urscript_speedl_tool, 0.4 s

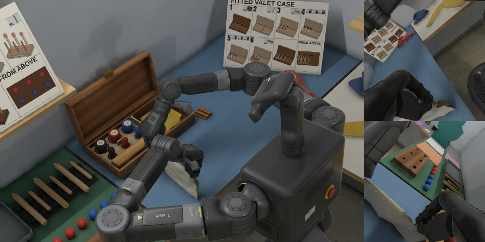R -156 1385 1320, 0 100 0, -68 0 -73, 0, tips 14 35 125, 25 45 124, 6 48 125, -10 43 56, -22 41 51. L -25 1385 1195, 0 100 0, -68 0 -74, 0, tips 15 -37 125, 25 -48 125, 7 -48 126, -10 -43 56, -22 -42 51. Base. Camera 1496, -3 69 72, 100 5 0

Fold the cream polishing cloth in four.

speedl(in_tool([0.000, -0.095, 0.055, 0.00, 0.00, 0.00]), a=5) # right
rq_move(255) # right
set_thumb([0.000, 0.000, 0.000]) # right
set_index([0.000, 0.000, 0.000]) # right
set_middle([0.000, 0.000, 0.000]) # right
set_ring([0.000, 0.000, 0.000]) # right
set_little([0.000, 0.000, 0.000]) # right
speedl(in_tool([0.001, -0.096, 0.055, 0.00, 0.00, 0.00]), a=5) # left
rq_move(254) # left
set_thumb([0.000, 0.000, 0.000]) # left
set_index([0.000, 0.000, 0.000]) # left
set_middle([0.000, 0.000, 0.000]) # left
set_ring([0.000, 0.000, 0.000]) # left
set_little([0.000, 0.000, 0.000]) # left
set_base([0.000, 0.000, 0.000])
